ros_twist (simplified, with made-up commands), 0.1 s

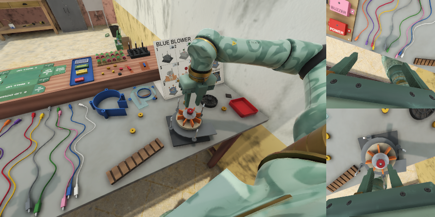R 391 -320 175, 0 0 -100, -30 -95 0, 34. L 448 347 292, 0 0 -100, 0 -100 0, 110. Base. Head -31 47. Camera 146 -41 524, 58 -35 -73, -51 -86 0

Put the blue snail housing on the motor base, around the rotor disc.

right_twist: {linear: {x: 0.000, y: 0.000, z: 0.000}, angular: {x: 0.00, y: 0.00, z: 0.00}}
right_gripper: {position: 0.034}
left_twist: {linear: {x: 0.000, y: 0.000, z: 0.000}, angular: {x: 0.00, y: 0.00, z: 0.00}}
left_gripper: {position: 0.110}
cmd_vel: {linear: {x: 0.006, y: -0.005}, angular: {z: -0.06}}
head: {pan: 0.00, tilt: 0.00}
